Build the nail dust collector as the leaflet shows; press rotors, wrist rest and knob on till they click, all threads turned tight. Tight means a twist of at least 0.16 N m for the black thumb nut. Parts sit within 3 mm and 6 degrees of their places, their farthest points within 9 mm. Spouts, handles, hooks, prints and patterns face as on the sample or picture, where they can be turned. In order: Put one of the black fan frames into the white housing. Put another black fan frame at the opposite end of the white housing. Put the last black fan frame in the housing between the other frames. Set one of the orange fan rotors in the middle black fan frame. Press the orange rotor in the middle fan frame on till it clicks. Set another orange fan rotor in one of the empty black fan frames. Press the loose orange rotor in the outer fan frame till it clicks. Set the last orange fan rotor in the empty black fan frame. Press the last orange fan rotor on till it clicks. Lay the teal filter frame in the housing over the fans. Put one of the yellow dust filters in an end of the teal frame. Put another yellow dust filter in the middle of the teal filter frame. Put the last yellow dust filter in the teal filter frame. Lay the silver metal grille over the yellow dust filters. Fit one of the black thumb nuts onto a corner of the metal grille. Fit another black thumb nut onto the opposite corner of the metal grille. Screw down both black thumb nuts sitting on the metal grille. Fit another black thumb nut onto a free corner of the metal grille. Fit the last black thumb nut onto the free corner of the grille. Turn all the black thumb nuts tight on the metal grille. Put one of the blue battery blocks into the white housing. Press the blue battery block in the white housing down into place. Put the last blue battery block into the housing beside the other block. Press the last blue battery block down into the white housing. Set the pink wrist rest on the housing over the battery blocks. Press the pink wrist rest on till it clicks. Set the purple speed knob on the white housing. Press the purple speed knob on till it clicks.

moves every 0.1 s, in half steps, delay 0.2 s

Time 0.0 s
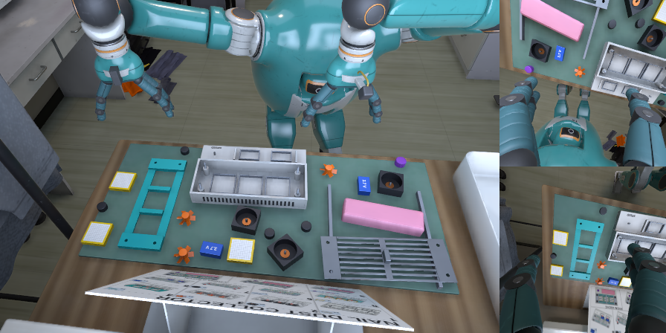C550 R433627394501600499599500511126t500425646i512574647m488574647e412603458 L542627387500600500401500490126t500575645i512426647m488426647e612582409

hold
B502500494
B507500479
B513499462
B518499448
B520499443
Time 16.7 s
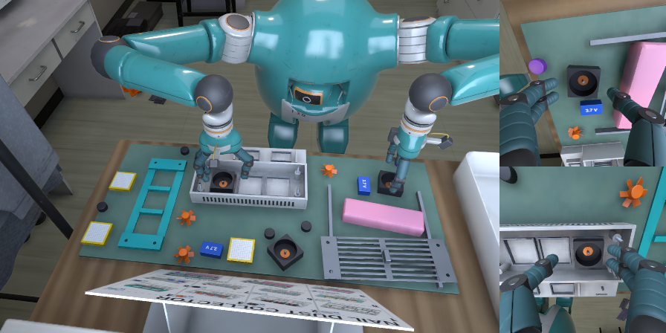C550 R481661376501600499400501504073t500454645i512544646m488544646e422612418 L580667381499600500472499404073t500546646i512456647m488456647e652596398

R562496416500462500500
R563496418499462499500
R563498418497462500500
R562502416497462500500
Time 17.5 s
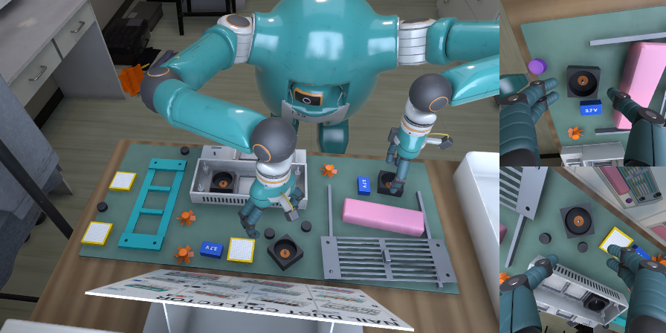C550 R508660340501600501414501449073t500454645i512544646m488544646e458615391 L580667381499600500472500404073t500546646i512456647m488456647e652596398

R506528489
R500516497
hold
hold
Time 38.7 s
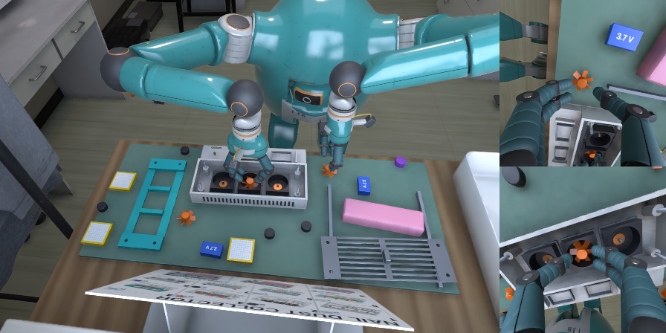C550 R493668381501600499406501535026t500478645i512520646m488522646e426613413 L544667394500600500503500400030t500524645i512477646m488477646e614585385

Rt500500502i500499501m500499501
Rt500502501i500497501m500497501
Rt500502501i500497501m500497501
Rt500504500i500496500m500496500
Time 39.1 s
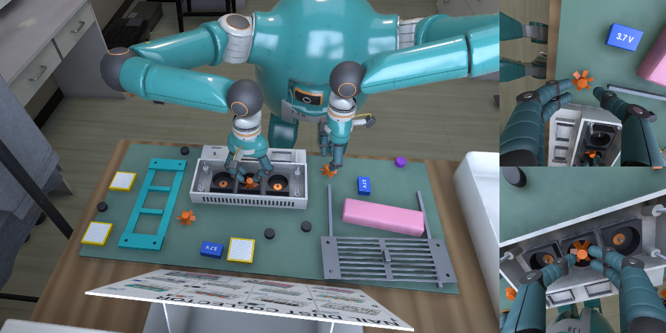C550 R493668381501600499406501535017t500483645i512516646m488518646e426613413 L544667393500600500503500400030t500524645i512477646m488477646e614585385

Rt500504500i500495500m500495500
Rt500504500i500495500m500495500
Rt500504500i500495500m500496500
Rt500504500i500495500m500495500
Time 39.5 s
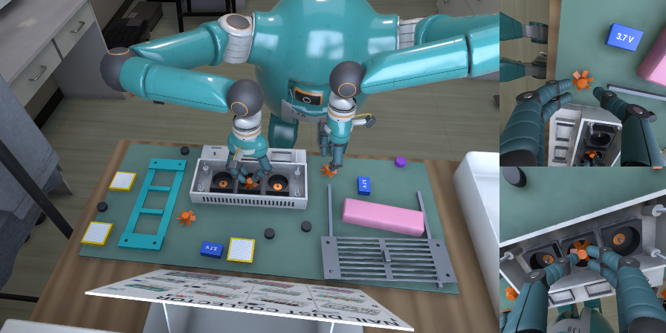C550 R493668381501600499406501535009t500486645i512511647m488513646e426613413 L544667393500600500503500400030t500524645i512477646m488477646e614585385

Rt500504500i500495500m500495500
Rt500504500m500495500
Rt500504500m500495500
Rt500506498i500494498m500495498
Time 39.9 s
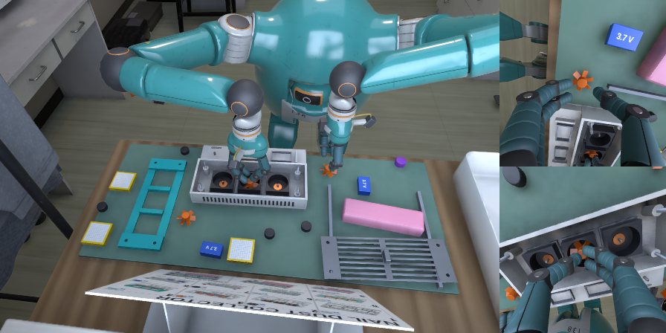C550 R493668381501600499406501535000t500491645i512506647m488508647e426613413 L544667393500600500503500400030t500524645i512477646m488477646e614585385

R500502500t500516492i500486494m500487494
R500506500t500525484i500479488m500480489
R499512501500496500500t500520488i500484491m500485492
R499510501500484500500t500512493i500490494m500491495
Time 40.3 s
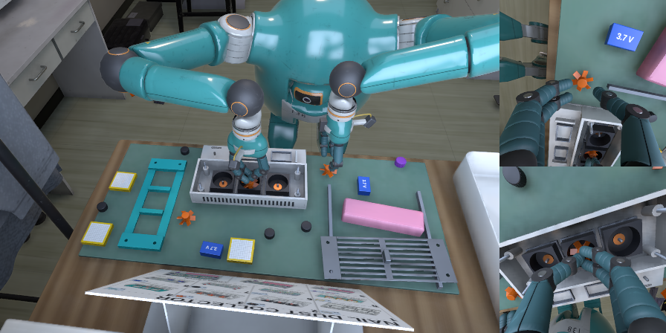C550 R493668381501600499406501535000t500496644i512502646m488503645e426613413 L544667393500600500503500400030t500524645i512477646m488477646e614585385

R500506500500474500500t500505497i500496498m500497498
R500512500500480500500t500514491i500489494m500489494
R500518500t500524484i500480489m500481489
R499524501i500480488
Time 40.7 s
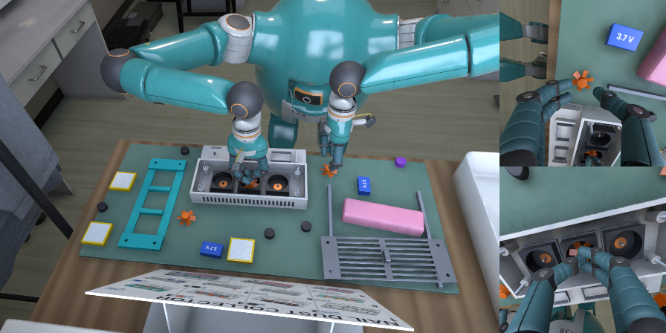C550 R493669381501600499403501523000t500497643i512501645m488502645e426614413 L544667394500600500503500400030t500524645i512477646m488477646e614585385

R500526500
R501530501
R501532501i500481490
hold
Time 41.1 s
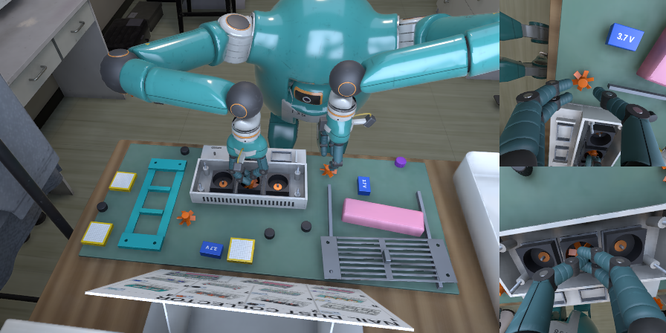C550 R493670381501600498402501521000t500500642i512500643m488501643e425615413 L544667394500600500503500400030t500524645i512477646m488477646e614585384

hold
R500514500t500518488i500485492m500485492
R500496500t500503497i500499498m500499498
R503490500t500485503i500515503m500515503
R501486501t500479504i500519503m500520503
R500486500i500518503
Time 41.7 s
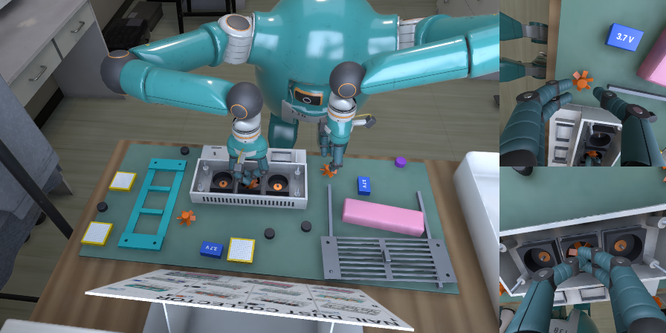C550 R493669381501600499402501521000t500497642i512503644m488504644e426615413 L544667393500600500503500400030t500524645i512477646m488477646e614585384

R499490499i500511501
hold
Rt500498500
hold
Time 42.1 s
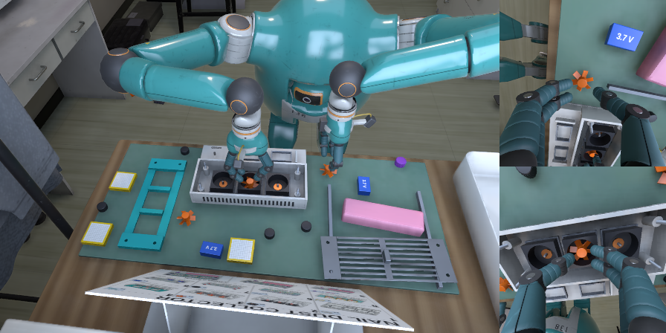C550 R493667381501600499402501521025t500479646i512520647m488521647e426614413 L544667393500600500503500400030t500524645i512477646m488477646e614585385

hold
R493490495t500498500i500502500m500502500
R481480488
R456476473501502499500
R434480460503506500500e480486529
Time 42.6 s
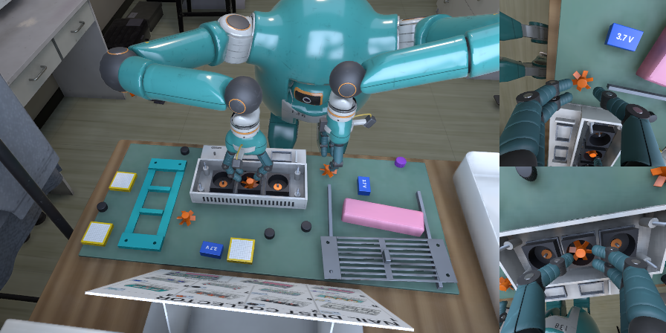C550 R491664379501600499402501521029t500477646i512522647m488523647e425613414 L544667393500600500503500400030t500524645i512477646m488477646e614585385

R417484451501508501500
R412488448500506500500
R410492446500506500500
R413498449500506500500
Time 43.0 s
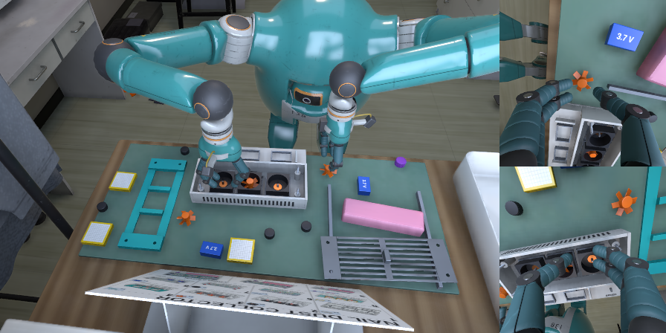C550 R474661369501600500403501526030t500476646i512523647m488523647e420611420 L544667393500600500503500400030t500524645i512477646m488477646e614585385

R427514456499506501500
R444528465499504501500
R468532480
R488528492
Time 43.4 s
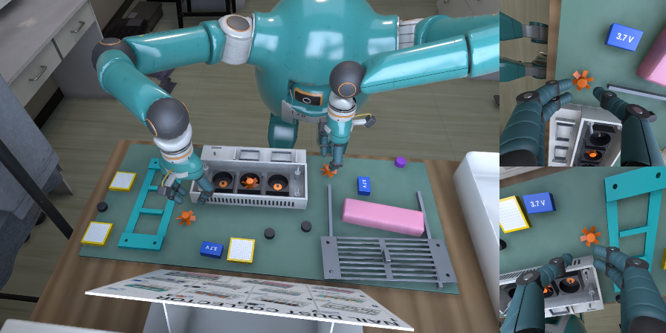C550 R457663360501600500405501530030t500476646i512523647m488523647e418614422 L544667393500600500503500400030t500524645i512477646m488477646e614585385

R499516499
hold
hold
hold
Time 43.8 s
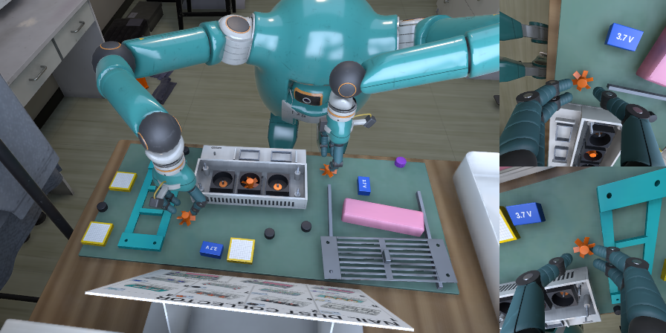C550 R456667359501600500405501530030t500476646i512523647m488523647e418615423 L544667393500600500503500400030t500524645i512477646m488477646e614585385

R500506500500502500500t500505500i500495500m500494500
R499516501
R499528501t500505500i500495500
R499532501t500505500i500495500m500494500
R500526500499502499500t500505500i500495500m500494500
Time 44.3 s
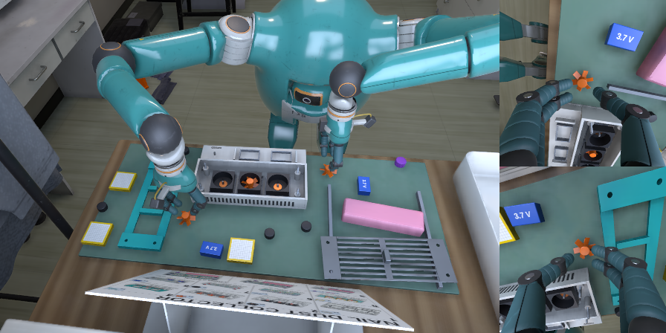C550 R456669359501600500405501531022t500480646i512519647m488519647e418616423 L544667393500600500503500400030t500524645i512477646m488477646e614585385

R500518500t500505500i500495500m500494500
Rt500505500i500494500m500494500
Rt500501500m500497500
Rt500502499i500499499m500498499
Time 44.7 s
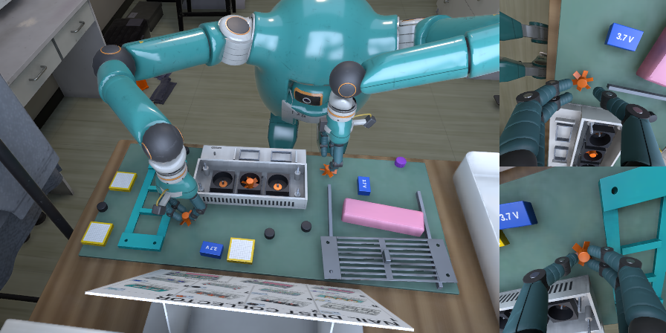C550 R455674359501600499405501532012t500485646i512514647m488513647e417617423 L544667394500600500503500400030t500524645i512477646m488477646e614585385

Rt500508497i500495498m500494498
Rt500514494i500491496m500490496
Rt500518492i500488495m500487494
Rt500516492
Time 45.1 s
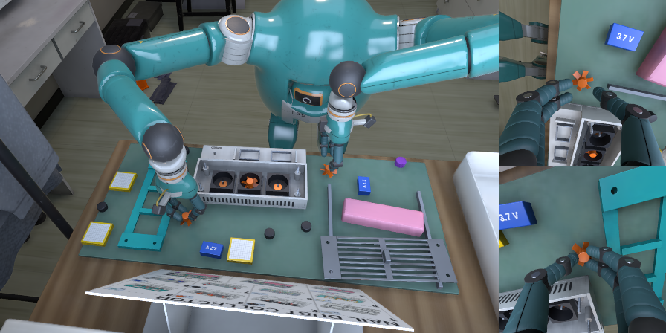C550 R455674359501600499405501532008t500486646i512513646m488511647e417617423 L544667394500600500503500400030t500524645i512477646m488477646e614585385

hold
R500502500
R500488500t500515493
R501468501
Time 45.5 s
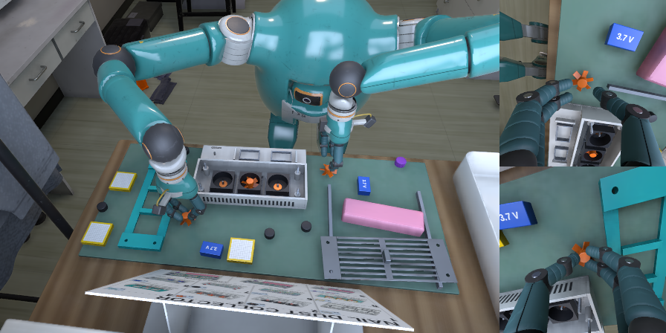C550 R455674359501600499405501532007t500487645i512512646m488511646e417617423 L544667394500600500503500400030t500524645i512477646m488477646e614585385

R504440504e504470502
R509422513
R531432537500502503500
R555458560
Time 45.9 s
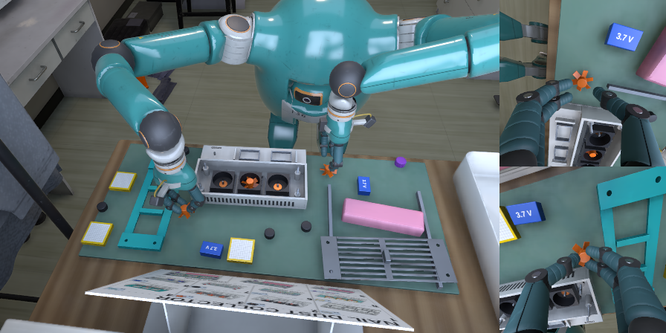C550 R457662360501600499405502532007t500488645i512512646m488511646e418612424 L544667393500600500503500400030t500524645i512477646m488477646e614584385

R568482574500504500500
R567500577
R558520566
R546536550501502499500
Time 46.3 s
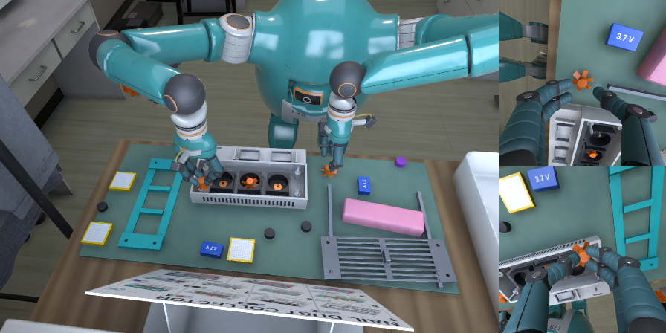C550 R470657375500600498406501534007t500488645i512512646m488511646e417609426 L544667394500600500503500400030t500524645i512477646m488477646e614585384

R527538527
R508530509
R501516501
R500506500
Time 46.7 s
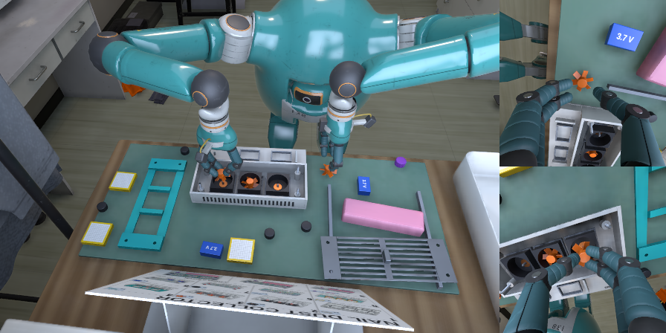C550 R477664382501600499406501535007t500488645i512512646m488511646e416611426 L544667393500600500503500400030t500524645i512477646m488477646e614585385

hold
R500500500
hold
R500504500500502503500
R500510500498504504500
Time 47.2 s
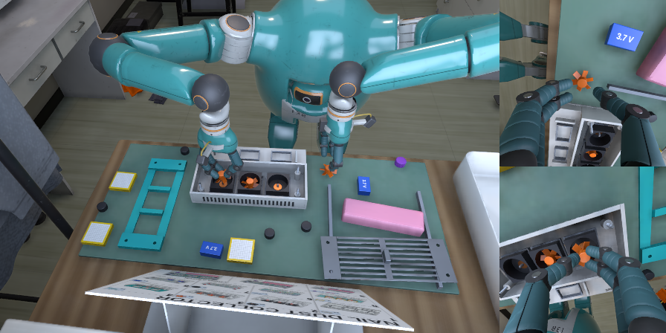C550 R477665382501600499406501535007t500488645i512512646m488511646e416612426 L544667393500600500503500400030t500524645i512477646m488477646e614585385

R501514499499502501500
R500516500
R500516500
R500516500
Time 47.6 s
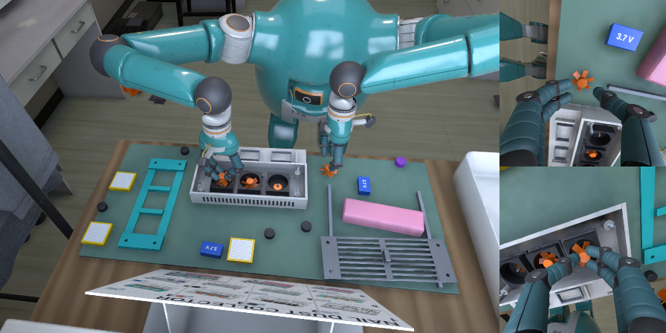C550 R477668382499600498407500536007t500488645i512512646m488511646e417613426 L544667393500600500503500400030t500524645i512477646m488477646e614585385

hold
hold
R500500500
hold
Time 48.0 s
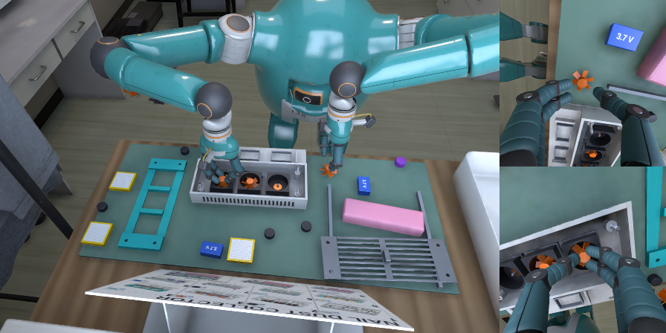C550 R477670382499600498407500536007t500488645i512512646m488511646e416614425 L544667394500600500503500400030t500524645i512477646m488477646e614585385

Rt500511495i500491497m500490496
Rt500504499i500497499m500497499
R500498500t500499500i500501500m500501500
Rt500498500i500502500m500502500
R500498500t500497500i500503500m500503500
R500498500t500496500i500504500m500504500
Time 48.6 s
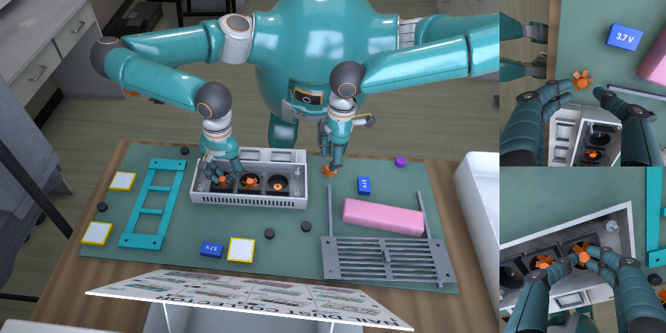C550 R477670382499600498407500536011t500485646i512514646m488512647e416614425 L544667393500600500503500400030t500524645i512477646m488477646e614585385

R500496500i500504500
R499496501i500501500
R496494501
R496492501501500499500m500502500
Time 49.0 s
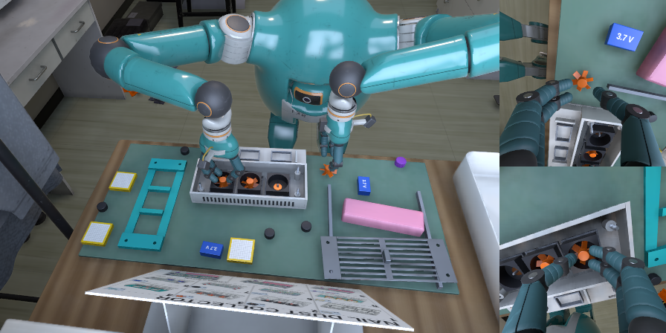C550 R477669382499600498407500536018t500482645i512518646m488516647e416613426 L544667393500600500503500400030t500524645i512477646m488477646e614585385

R496492501t500499500i500501500
Rm500502500
hold
hold
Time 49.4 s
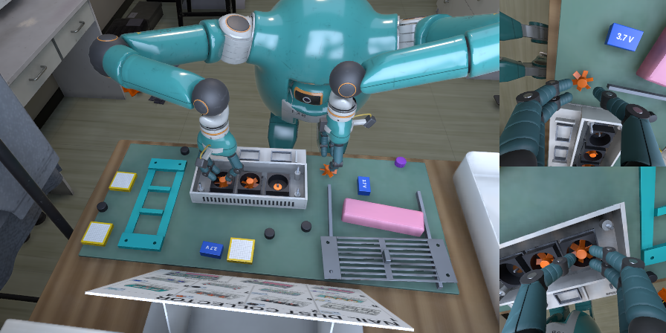C550 R476668382500600499407500536020t500481646i512518646m488518647e416613427 L544667393500600500503500400030t500524645i512477646m488477646e614585385

Rt500504500i500497501m500495500
Rt500505500i500496501m500494500
Rt500505500i500496500
Rt500505500i500494500m500494500
Rt500505500i500494500m500494500
Rt500505500i500495500m500494500
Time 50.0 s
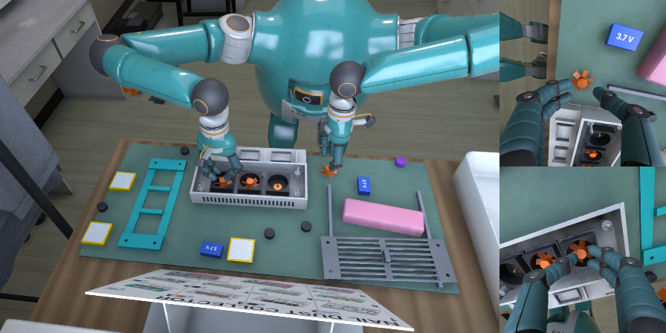C550 R476668382500600499407500536011t500486646i512515647m488513647e416613427 L544667393500600500503500400030t500524645i512477646m488477646e614585385

Rt500505500i500494500m500494500
Rt500505500i500494500
Rt500503499i500497499m500497499
Rt500513494i500490495m500489495
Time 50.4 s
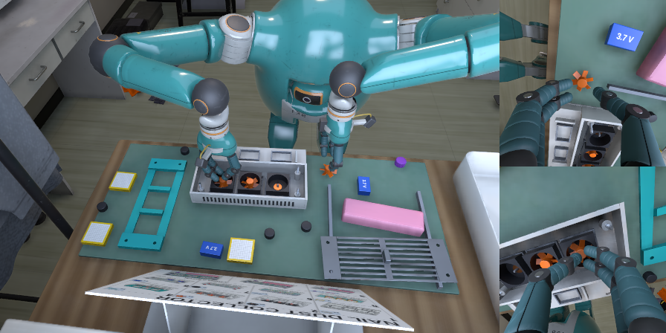C550 R476668382500600499407500536000t500492646i512508647m488506647e416613427 L544667393500600500503500400030t500524645i512477646m488477646e614585385

Rt500522487i500482491m500482490
R500506500t500524485i500481490m500480489e501492501
R500514500t500516491i500487494m500486493e500500500
R501516499t500509495i500493497m500492496e499508499
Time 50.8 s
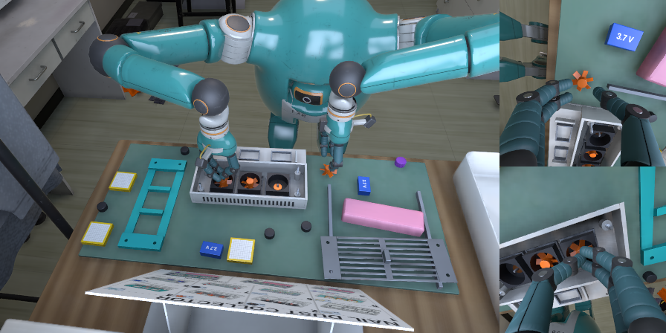C550 R476668382500600499407500536000t500498643i512502645m488502645e416612427 L544667394500600500503500400030t500524645i512477646m488477646e614585385

R501518499t500502499i500499500m500498499e500506497
R500522500t500503498i500498499m500497499
R500528500t500514491i500489494m500488494
R500530500t500524484i500481489m500479489
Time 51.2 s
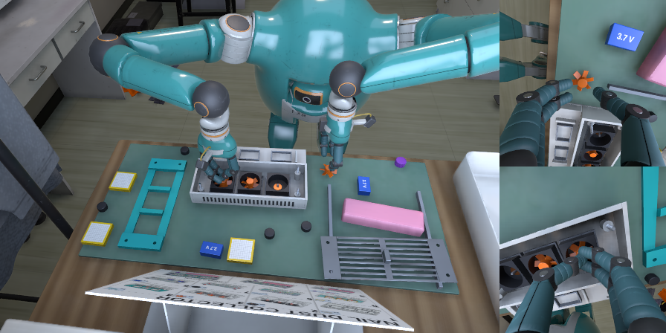C550 R476669382500600498407501536000t500498643i512503645m488502645e416612427 L544667394500600500503500400030t500524645i512477646m488477646e614584384

R500532500i500480489
Ri500481490
hold
hold
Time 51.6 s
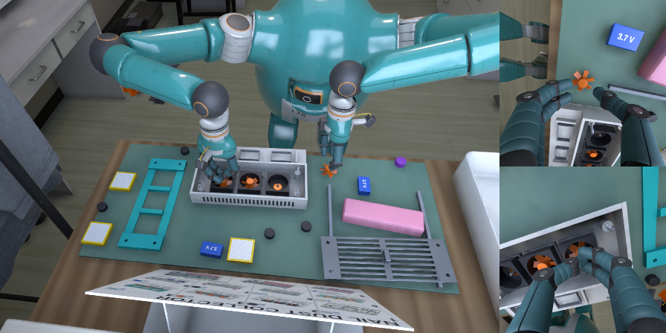C550 R475670382500600498407501536000t500500641i512501643m488501643e416613427 L544667394500600500503500400030t500524645i512477646m488477646e614585384

R501512499t500518488i500485492m500484492
R501496499t500503497i500499498m500498498
R504488499t500484503i500514502m500515502
R503484500t500478504i500519503m500520503
R500488500
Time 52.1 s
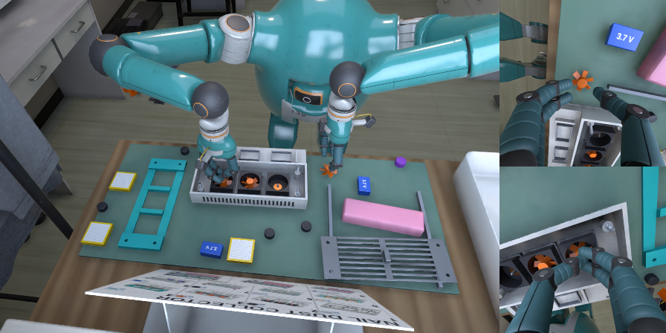C550 R476669382500600499407500536000t500497642i512504644m488504644e416612426 L544667393500600500503500400030t500524645i512477646m488477646e614585384

R499492499
R500496500
hold
hold
